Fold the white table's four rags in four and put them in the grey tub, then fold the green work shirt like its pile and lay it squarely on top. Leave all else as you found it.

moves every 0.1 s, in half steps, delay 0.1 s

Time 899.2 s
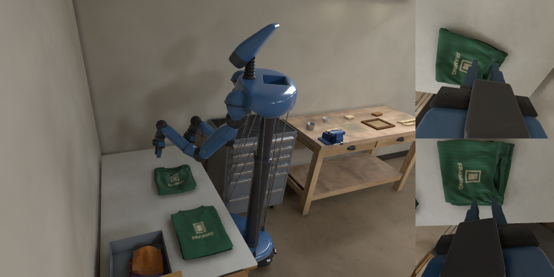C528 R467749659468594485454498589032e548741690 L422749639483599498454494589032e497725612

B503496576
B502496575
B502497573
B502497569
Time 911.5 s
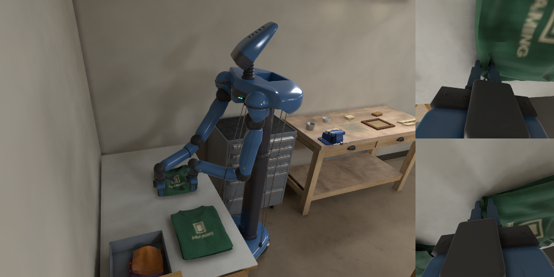C528 R431800601496599513475486596014e490720646 L484799616497599513476487596019e562742586

R500506510 L498506509
R498508512500502500497 L498504509
R498508512 L498504509
R498508512501500498500 L497506507500500500497
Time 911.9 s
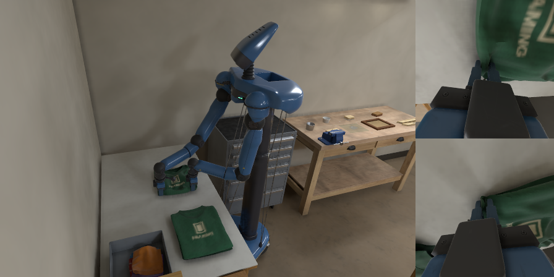C528 R431800603496599512476487596013e490721647 L483799617497599513476487596019e562742586

R498508512 L497506507
L497504507
R500508510 L498504509498500499497
R498508512 L498506506
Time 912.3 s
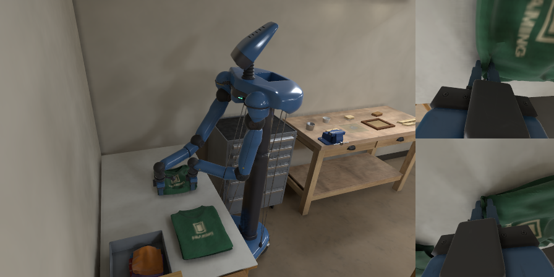C528 R431800604497599513476487596013e490721647 L483799618497599513476487596016e561742587

L499506504500500500497
hold
hold
hold
R499508504500500500495 L499506502501500498494
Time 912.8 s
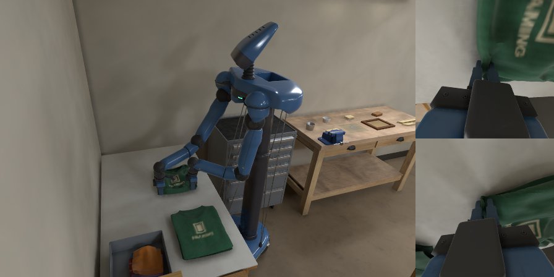C528 R431800605497599513476487596013e490722648 L483799619497599512476487596015e561742587

hold
L500508500500502500495
hold
R500508503 L502508501
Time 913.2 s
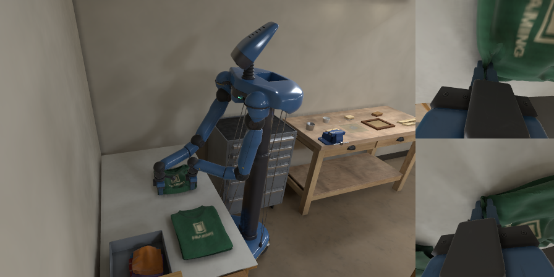C528 R430800605496599513476487596012e491722648 L483799619496599513476487596010e561742587

R500508503500500500496
L500508500500500497496
hold
hold
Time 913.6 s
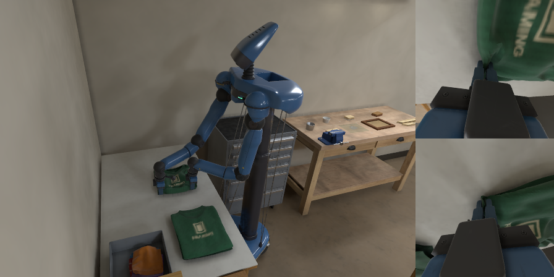C528 R430800605496599513476487596009e491722648 L483799619496599513476487596010e560742587

R500508503501500498497
R500506503 L501506498
R500494500502500501500 L503494497504500501500
R501480496 L502480494507500503500
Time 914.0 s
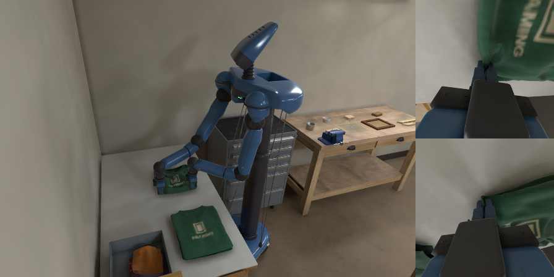C528 R431800605497599513475487596008e490722648 L483799619497599513476487596010e560742587

R502472494503500500497 L502472491509500505497
R503468493504500501500 L502466491510500503497
R502464491504500501500 L503466493510500503500
R503464493 L502466491509498505500
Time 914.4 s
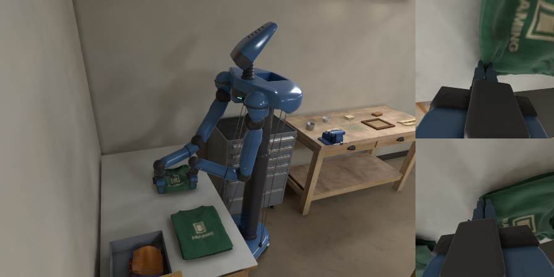C528 R431794603496599515475485596007e492722648 L483793617494598520477480595008e564742586

R502466491503500500500 L502464491509500505500
R502470494504500501500 L501468493510500503500
R501480496 L501482496
L501494498502500501497
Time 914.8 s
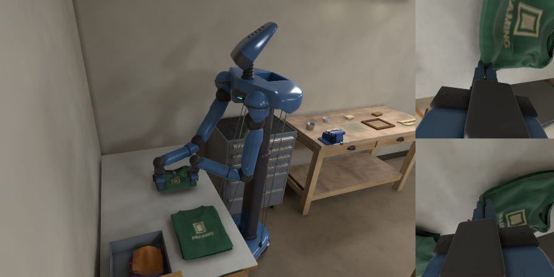C528 R431787602496598517475482595007e492722646 L483785616491596527477472593008e566742585

hold
hold
hold
hold
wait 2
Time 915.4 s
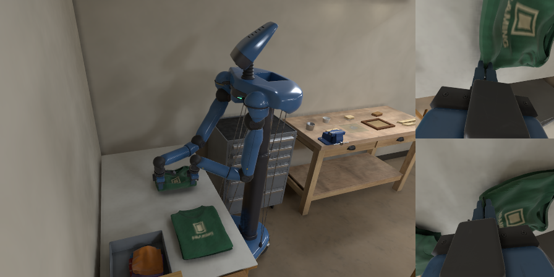C528 R431786601496598518476482595007e492722646 L483785615490596527477471593008e567742585

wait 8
R501480496 L501480496503500503500
R502460488 L500462490505498507500
R501452486 L501456486505498509500
R504454485 L503456484505500509500
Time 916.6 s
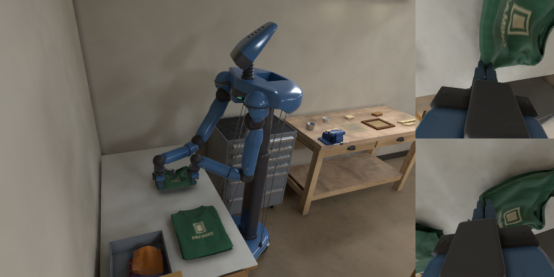C528 R431782600496598517476482595007e492721645 L483781614488595529477469592008e568742584

R504456485 L503458484507500508500
R503458484 L503458484507498508500
R502458481499502502500 L501458483502498510500
R502460478497500503500 L501460480500498510500
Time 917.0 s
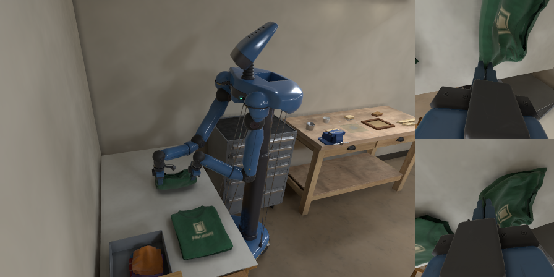C528 R432772597495598517476482595007e491719643 L484771611481593533479464591008e570742584

R502460478499500504500 L503462477497498510500
R503460477498500506500 L505462475496498512500
R503460474497498507500 L504462473496498512500
R504462473497500507500 L504462470496498512500
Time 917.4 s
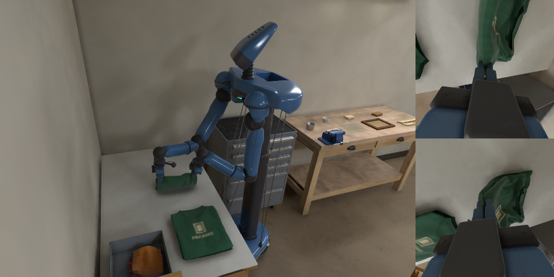C528 R432763592492598515476483596007e491718640 L484762606473591531480464591008e573742584

R504462473496500505500 L504464470494498511500
R504466473496498505500 L505468471494498511500
R502480481 L504480483497498507500
hold
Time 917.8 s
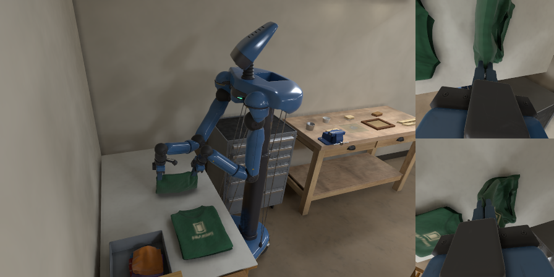C528 R433755586488598512476485596007e492716637 L485754599465590526482466592008e575742584

L500498500
R499500502
hold
hold
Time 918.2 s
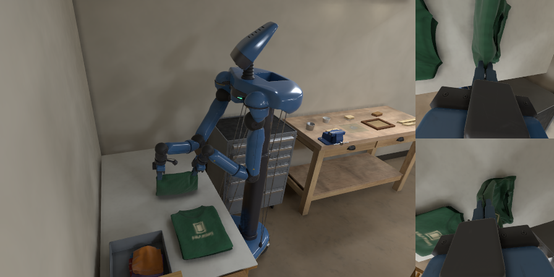C528 R433754585487598512476485596007e492715637 L486754598464590526482466592008e575742584

R500498500
R497498503 L496498502 B499500502
R491498508500502500500 L491498505502502501500 B497501504
R486500511500504500500 L487500507500504500500 B495501506
R482498516 L484500510500504500500 B494502508
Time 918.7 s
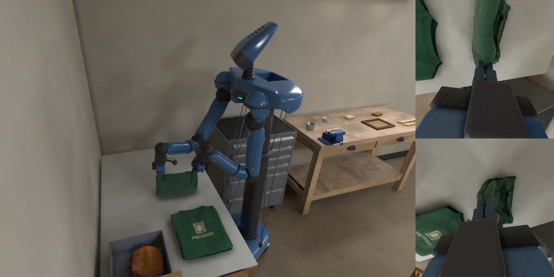C528 R433754585487598512476485596007e492715637 L485753598464589526482466592008e575742584

R476498520502504501500 L479498514502504501500 B492502510
R470498522500506503500 L473498514502506501500 B490503512
R466498526499506502500 L469500516500506500500 B488503514
R463498529500506500500 L465498518500506500500 B487504516
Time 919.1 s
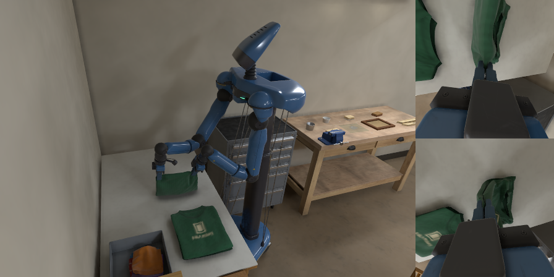C528 R433754585487598512477485596007e493715636 L485754598464589526482466592008e575742584

R461498533500508500500 L464498519500506500500 B486504517
R458498533500508500500 L461498520500508503500 B485504518
R455500536502506501500 L460498521500508503500 B485503519
R455500536502506501500 L460498521500508500500 B485503519
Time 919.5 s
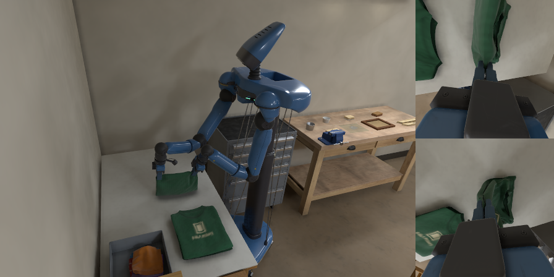C528 R433754585487598512477485596007e495713635 L485754598464590526482466592008e575742585

R457498534500508500500 L460498521500508500500 B485504518
R458498533500508500500 L461498520502506501500 B486504518
R460498530500506500500 L462498518502506501500 B487504517
R462500528500506500500 L466500516500506500500 B487503516
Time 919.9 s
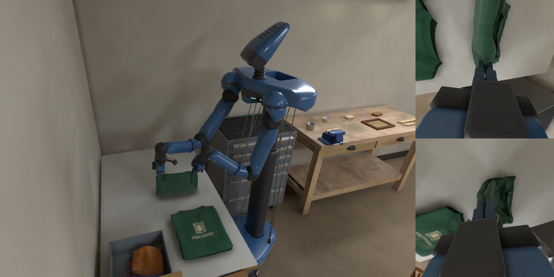C528 R433754585487598512477485596007e496711634 L485754598464590526482466592008e576740586

R464500525502506501500 L469500516500506500500 B488503514
R471498523502504501500 L473498514500506500500 B490503512
R475498521499504502500 L477498512 B492503510
R480500515 L482498509502502501500 B493502508
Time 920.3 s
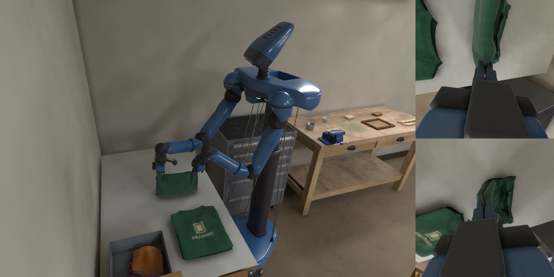C528 R433754585487598513477485596007e498709633 L486754598464590526482466592008e577738587

R487500510500502500500 L488500506502502501500 B495501506
R493500505 L493498502 B497500504
L497498500
hold
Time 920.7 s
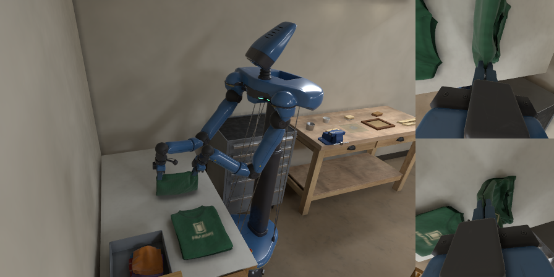C528 R434754585487598512476485596007e499708633 L486754598464589526481466592008e578738588

hold
hold
hold
hold
